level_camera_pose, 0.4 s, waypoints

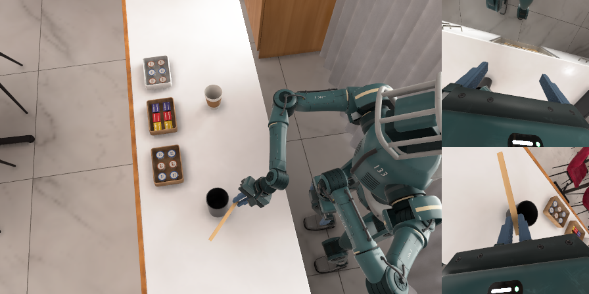R 50 1433 499, -60 79 -9, -73 -51 45, 13. L 306 1286 436, 0 100 0, 16 0 -99, 110. Camera 2515, -1 89 45, 100 1 0
R513858375440579491427449545013 L577821359500600500516500401110

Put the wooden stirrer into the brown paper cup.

R507850398439579497422440518000
